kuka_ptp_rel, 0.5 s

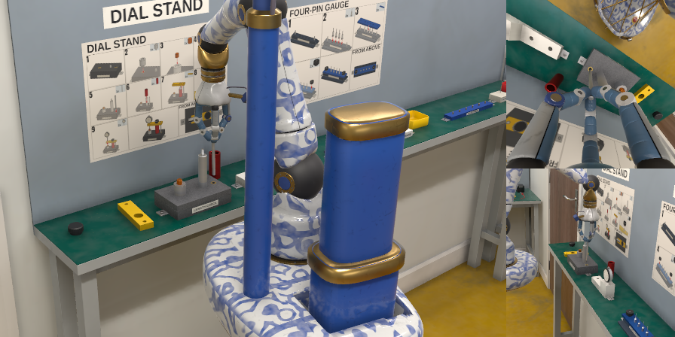R joints -30 14 -32 109 8 60 -109, 460 14 171, -1 0 -100, -23 97 0, 2, tips 0 -8 146, 8 4 146, -8 5 146. Torso joints 475. Base. Camera -1149 717 895, 81 -41 -42, -44 -90 2

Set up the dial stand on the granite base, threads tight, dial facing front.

PTP_REL {A1 0.24, A2 0.56, A3 0.24, A4 0.71, A5 0.39, A6 -1.19, A7 -0.31}
GRIP(0.0)
SET_index({index_x 0.4, index_y 0.7, index_z 1.1})
